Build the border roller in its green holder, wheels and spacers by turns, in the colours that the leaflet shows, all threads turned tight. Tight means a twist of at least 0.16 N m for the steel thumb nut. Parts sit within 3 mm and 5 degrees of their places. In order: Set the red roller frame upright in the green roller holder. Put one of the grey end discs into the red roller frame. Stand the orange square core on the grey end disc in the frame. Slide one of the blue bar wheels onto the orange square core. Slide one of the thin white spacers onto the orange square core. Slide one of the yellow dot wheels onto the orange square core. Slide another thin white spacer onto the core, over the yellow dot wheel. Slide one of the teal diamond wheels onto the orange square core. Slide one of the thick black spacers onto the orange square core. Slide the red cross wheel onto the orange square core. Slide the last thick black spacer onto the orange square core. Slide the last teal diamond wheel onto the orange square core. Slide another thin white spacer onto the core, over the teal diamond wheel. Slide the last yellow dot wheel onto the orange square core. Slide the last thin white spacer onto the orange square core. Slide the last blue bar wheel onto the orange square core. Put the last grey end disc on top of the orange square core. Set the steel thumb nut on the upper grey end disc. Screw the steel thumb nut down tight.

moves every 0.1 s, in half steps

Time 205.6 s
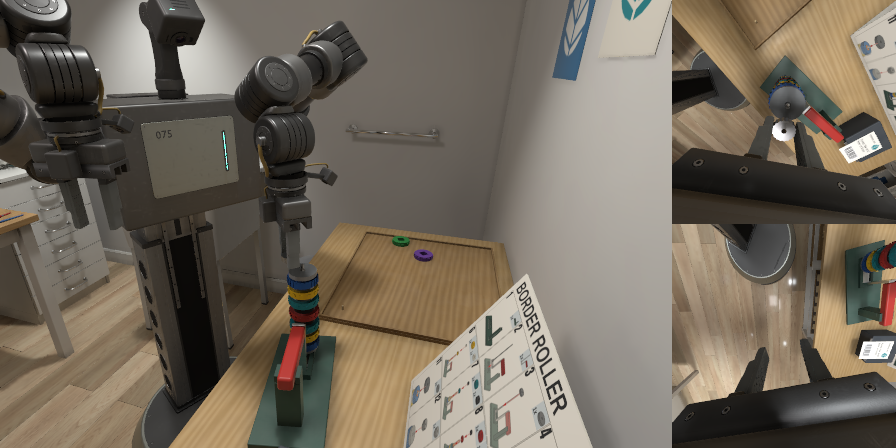C523 R410559380500600500600500493045e350477364 L481582395500600500541500409029e501497453

hold
hold
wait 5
L518500510
L531502515
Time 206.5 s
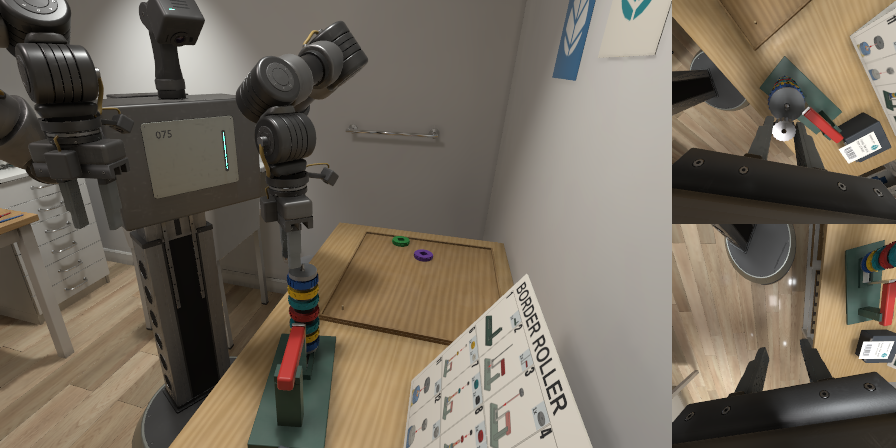C523 R410559380500600500600500493045e350477364 L483582396500600500541500409029e501497453

L534506518
L522510511
L512510505
L502510501
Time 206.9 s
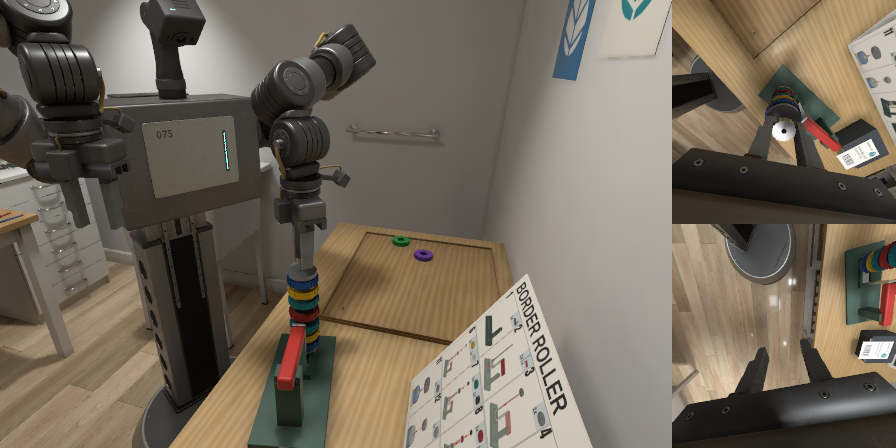C523 R411559380500600500600500493045e350477364 L487583397500600500541500409029e505498455

L497508500
L499508502
hold
L502502501
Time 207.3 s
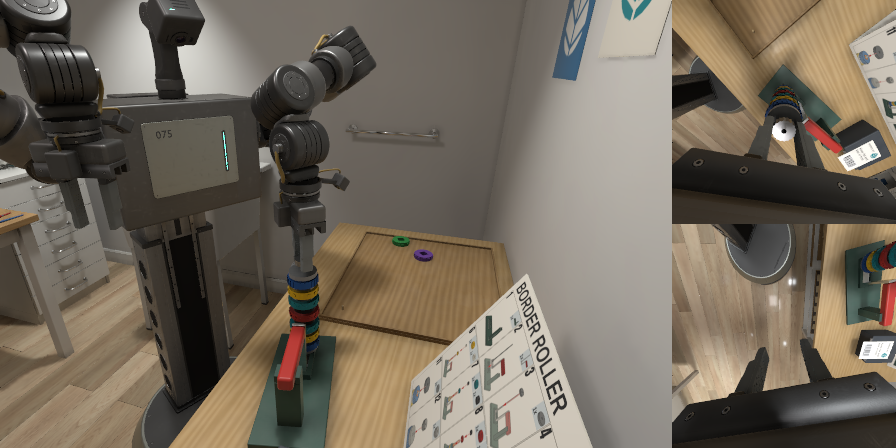C523 R411559380500600500600500493045e350477364 L487585397500600500541500409029e505499455

L500500500
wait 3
L500502500
L500506500500508500500
L500506500500546500500
